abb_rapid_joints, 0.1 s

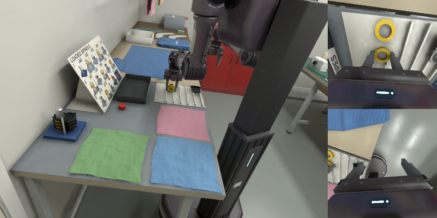R joints 14 -9 17 87 -57 -105 41, 495 -214 148, 0 0 -100, 0 -100 0, 110. L joints 4 -4 -20 77 15 -81 -21, 446 93 18, 0 0 -100, -45 -89 0, 44. Torso joints 900. Base. Camera -538 678 606, 73 -41 -55, -42 -90 12
T_ROB_R: MoveAbsJ [14.3,-8.8,17.0,87.0,-56.8,-104.9,41.2], vmax, fine, tool0;
T_ROB_R: g_MoveTo 110.0;
T_ROB_L: MoveAbsJ [3.6,-3.8,-20.1,76.6,15.2,-80.6,-21.3], vmax, fine, tool0;
T_ROB_L: g_MoveTo 44.5;
Set_torso [900.2];
Set_base [0.0,0.0,0.0];

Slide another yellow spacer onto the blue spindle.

T_ROB_L: MoveAbsJ [3.7,-3.8,-20.2,76.5,15.3,-80.7,-21.2], vmax, fine, tool0;
T_ROB_L: g_MoveTo 34.2;
Set_base [0.0,-0.2,0.0];
